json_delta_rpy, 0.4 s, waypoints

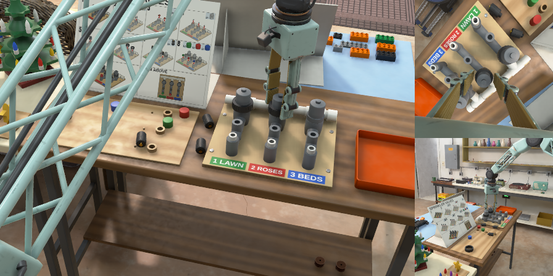R 747 -620 895, 0 0 -100, 98 21 0, 64. Base. Camera -273 -190 1662, 75 -18 -63, -21 -98 3

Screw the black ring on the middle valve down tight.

{"arm": {"position": {"x": 0.0, "y": -0.1, "z": 0.6}, "rotation": {"roll": 0.0, "pitch": 0.0, "yaw": 24.4}}, "base": {"forward": 0.1, "left": 0.2, "turn_left": 0.0}}
